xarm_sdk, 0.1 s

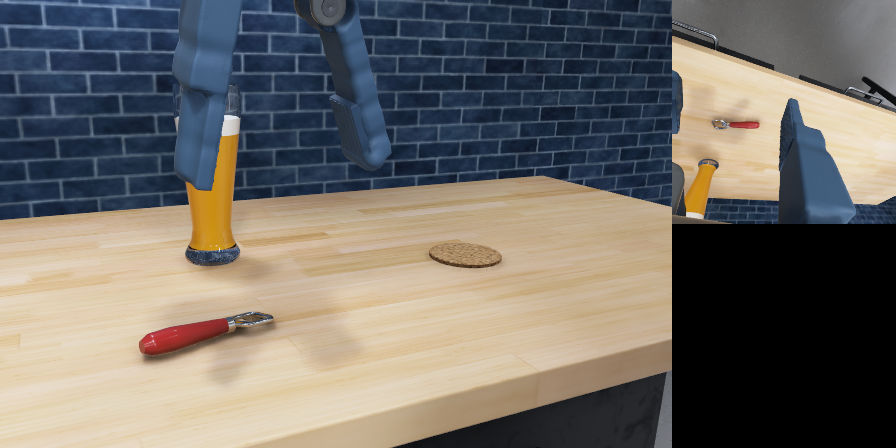R 395 398 212, 15 16 -98, -11 98 15, 90. Camera 56 470 269, 88 -39 -26, -40 -92 1
arm.set_servo_cartesian([395.4, 398.0, 212.1, 171.4, 9.2, -175.2])
arm.set_gripper_position(850)

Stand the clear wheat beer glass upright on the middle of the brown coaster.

arm.set_servo_cartesian([454.1, 402.9, 196.1, 168.4, 15.6, -173.4])
